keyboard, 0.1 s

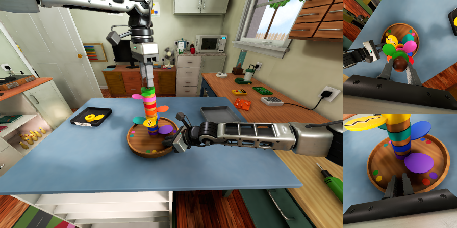R -23 398 342, -69 62 37, 47 0 88, 15. L -86 147 403, 0 100 0, -55 0 84, 35. Base. Head 8 36. Camera 429, 0 59 81, 100 0 0

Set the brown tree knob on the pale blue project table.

R> r2 L> r2 x6
